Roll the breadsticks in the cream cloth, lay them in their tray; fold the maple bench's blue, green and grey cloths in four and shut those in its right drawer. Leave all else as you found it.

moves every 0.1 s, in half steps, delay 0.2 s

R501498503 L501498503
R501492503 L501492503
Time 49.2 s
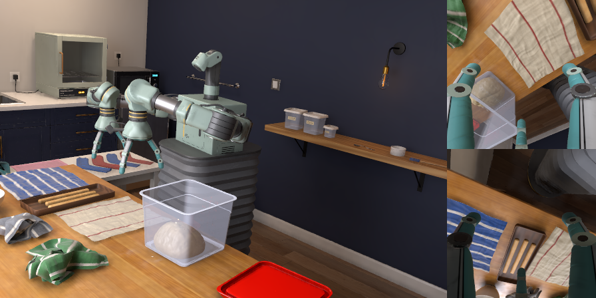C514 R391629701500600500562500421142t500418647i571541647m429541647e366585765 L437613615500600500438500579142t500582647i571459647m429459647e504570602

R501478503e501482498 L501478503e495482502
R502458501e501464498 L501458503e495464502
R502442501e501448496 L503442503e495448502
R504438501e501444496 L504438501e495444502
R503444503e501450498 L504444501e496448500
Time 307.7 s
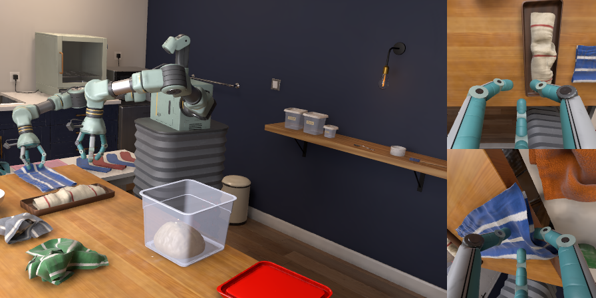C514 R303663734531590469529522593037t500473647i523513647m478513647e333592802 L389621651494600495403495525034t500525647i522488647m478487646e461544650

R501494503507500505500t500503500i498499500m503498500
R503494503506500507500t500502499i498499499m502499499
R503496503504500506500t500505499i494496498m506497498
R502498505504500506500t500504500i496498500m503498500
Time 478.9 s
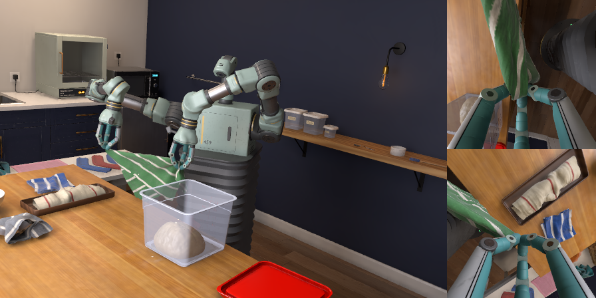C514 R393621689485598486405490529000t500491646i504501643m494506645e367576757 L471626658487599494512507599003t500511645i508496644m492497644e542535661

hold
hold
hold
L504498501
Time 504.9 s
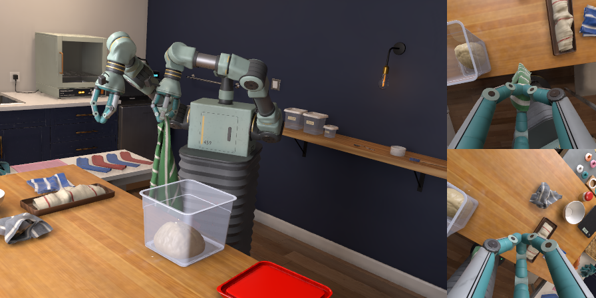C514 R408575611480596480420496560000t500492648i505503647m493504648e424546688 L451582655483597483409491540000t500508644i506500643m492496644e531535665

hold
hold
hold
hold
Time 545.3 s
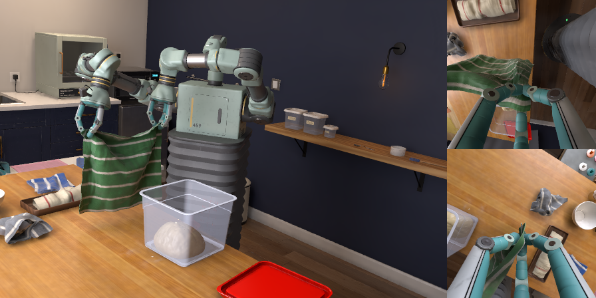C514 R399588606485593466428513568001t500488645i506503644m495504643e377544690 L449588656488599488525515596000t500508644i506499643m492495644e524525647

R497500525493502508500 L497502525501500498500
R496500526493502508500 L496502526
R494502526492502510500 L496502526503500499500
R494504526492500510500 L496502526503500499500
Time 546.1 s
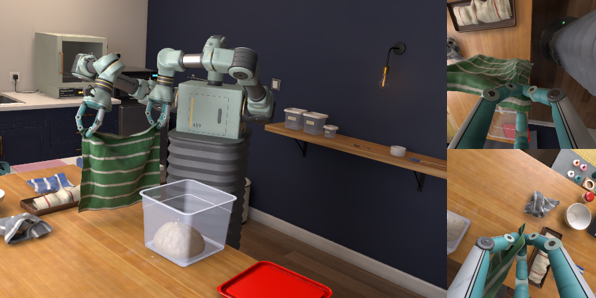C514 R396590613477588459427513567001t500488645i506503644m495504643e371545697 L446589663490599489525513596000t500508644i506499643m492495644e519525648

R498504516 L498506516501500498500
R500506511496500505500 L502506512
R502508507 L504508506
R506510502499500502500 L506510502
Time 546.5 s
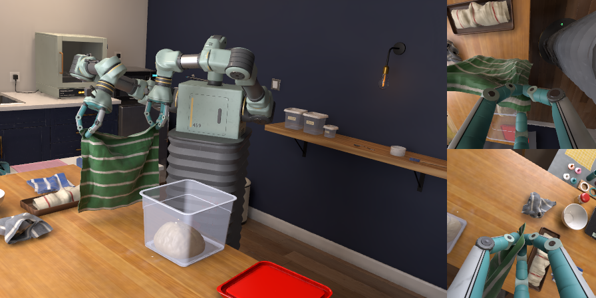C514 R394591615475586456427513567001t500488645i506503644m495504643e369546699 L445591666490599490525512596000t500508644i506499643m492495644e517526649

R507512498 L507514498498500499500
R510514496 L509516495
R514518493 L512518492497500497500
R514520491 L514518491495500496500
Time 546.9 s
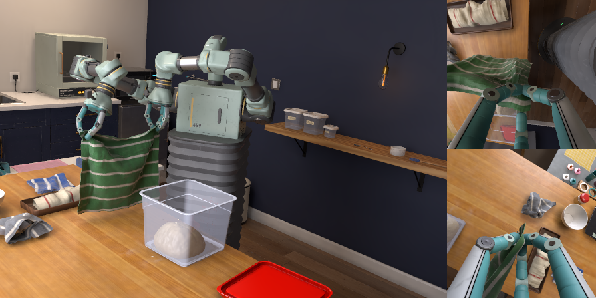C514 R395593615474586456427513568001t500488645i506503644m495504643e369547699 L446593666491599490525512596000t500508644i506499643m492495644e517527648

R515520489 L517520490495498496500
R516520487 L517520490495498496500
R518518488 L518520488495498496500
R518516488 L518518488495500496500
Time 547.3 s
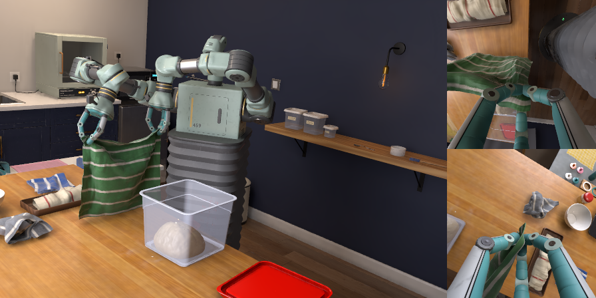C514 R397597613474586456427513567001t500488645i506503644m495504643e370548696 L448596664493599487525514596000t500508644i506499643m492495644e517527648

R519514486 L518516488495500496500
R519514486 L518514488495500496500
R519512486 L519512486495500496500
R521510485 L519512484495500496500
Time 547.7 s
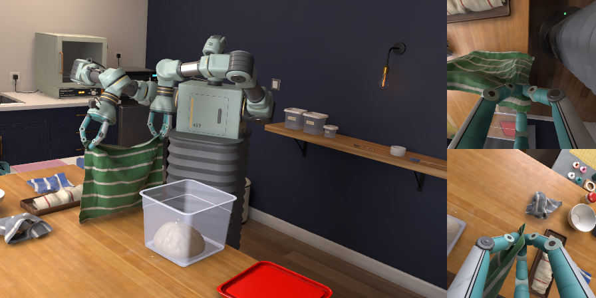C514 R399600611474586456427513568001t500488645i506503644m495504643e372550693 L450599661496599485525516595000t500508644i506499643m492495644e518528647

R522510483 L522510483495500496500
R524510482 L523510481495500496500
R524510482498500499500 L523510481495500496500
R525508480 L523510479495498496500
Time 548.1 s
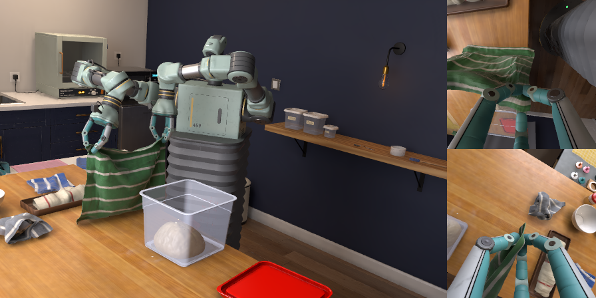C514 R402602608474586456427513567001t500488645i506503644m495504643e374551690 L453602658498598483526517595000t500508644i506499643m492495644e519528646

R523508479 L524510482495498496500
R523508479 L524510482495500496500
R524508482 L524510482495500496500
R524510482 L524510482495500496500
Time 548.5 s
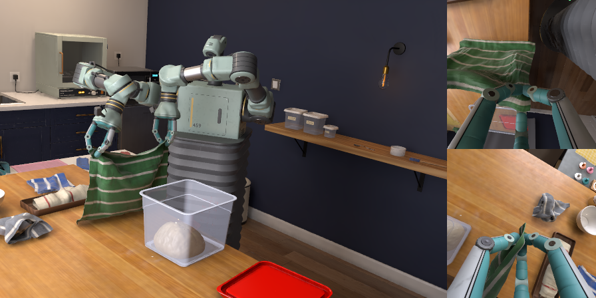C514 R406604604475586455427514567001t500488645i506503644m495504643e377552686 L457604655501598480526519595000t500508644i506499643m492495644e521528646

R525510480498498499500 L523510479495500496500
R523510479 L523510479495500496500
R525510480497498497500 L525512480496500494500
R526512478497498497500 L525512480494500493500
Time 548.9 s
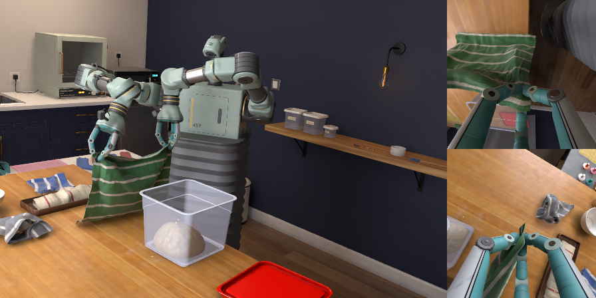C514 R409606601475586455427514567001t500488645i506503644m495504643e380553682 L460606651503597478526521594000t500508644i506499643m492495644e523528645

R526512478495498496500 L526512478494498493500
R526512478495498496500 L526512478493498495500
R526512478495498496500 L526514478495498496500e511512487
R525512480495500496500 L525512480495500496500e511514487
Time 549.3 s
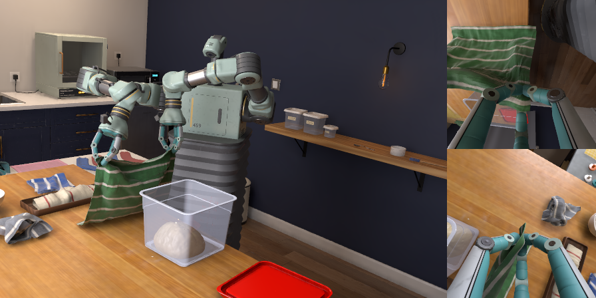C514 R413608597477585453427517566001t500488645i506503644m495504643e382555680 L464608648507597475526523594000t500508644i506499643m492495644e524528644

R523510481495500496500 L524512482495500496500e511512489
R522510483495498496500 L522510483495500496500
R518508488495498496500 L518508488
R514504491 L514506491496500499500
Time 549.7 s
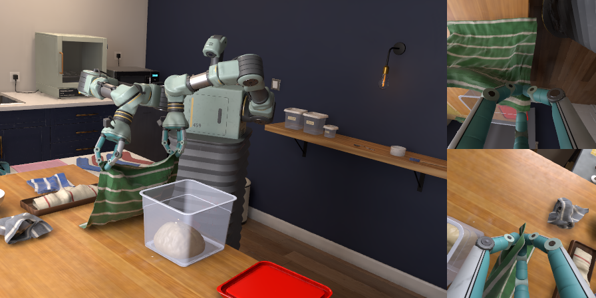C514 R417611594480585451427520565001t500488645i506503644m495504643e384558677 L468610644509596472527524593000t500508644i506499643m492495644e526530643

hold
L507500498498500499500
L504498500
R504498501
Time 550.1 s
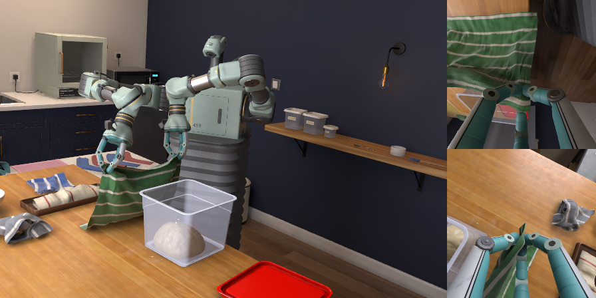C514 R418612592481584449427522564001t500488645i506503644m495504643e384559676 L469611643510595471527526593000t500508644i506499643m492495644e527530643

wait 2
R507498498498500499500 L507498498498500499500
R511498494 L511498494
R519498486496498499500 L518498488497500497500
R523498481497498497500 L524498484495500496500
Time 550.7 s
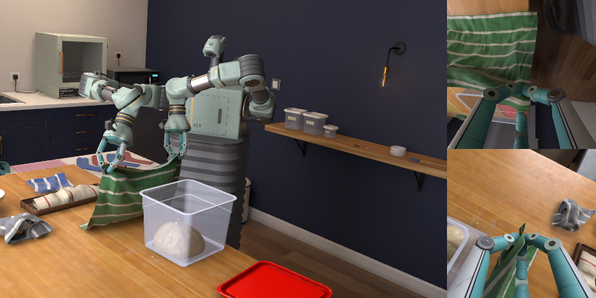C514 R419612592481584449427523564001t500488645i506503644m495504643e385559676 L469611642510595471527526593000t500508644i506499643m492495644e527530643

R523498479495498496500 L525500480495500496500
R523500479495498496500 L525502480495500496500
R523502481495498496500 L524504482493500495500
R523506481496498494500 L522508483494498493500
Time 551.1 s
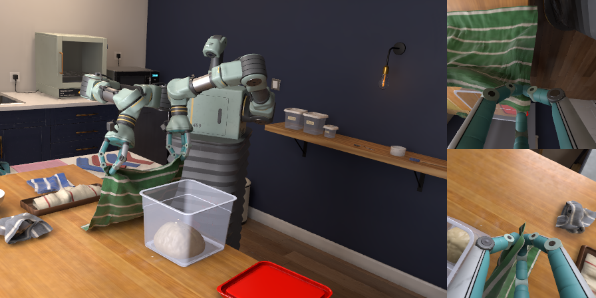C514 R422612589483583447427525563001t500488645i506503644m495504643e387560674 L473612639512594469528527592000t500508644i506499643m492495644e529529643

R523512481496498494500 L522514483494498493500
R521520480497498492500 L522520483494498493500
R520524482497498492500 L522526483492500493500
R519528484497498490500 L521528485492500493500
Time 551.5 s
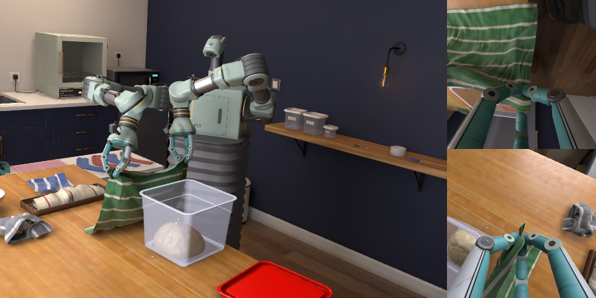C514 R425614585486583446427529562001t500488645i506503644m495504643e389563672 L476613636516593466528529592000t500508644i506499643m492495644e529529642

R516530487497498490500 L518530488491500494500
R513530490497496490500 L514532491493500495500
R509532495497496490500 L510532496493500495500
R506530496 L507532498494500493500
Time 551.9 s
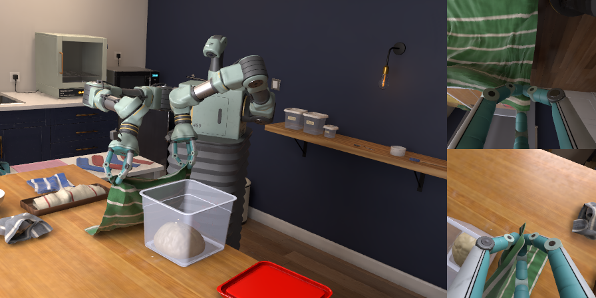C514 R428619582491583445428533561001t500488645i506503644m495504643e389568671 L479618633519591462529532590000t500508644i506499643m492495644e528531642

R503532499498498493500 L504534500494498493500
R503534499498498493500 L504534500493500495500
R502536501499498491500 L504536500493500495500
R502536501497498490500 L504538501493500495500
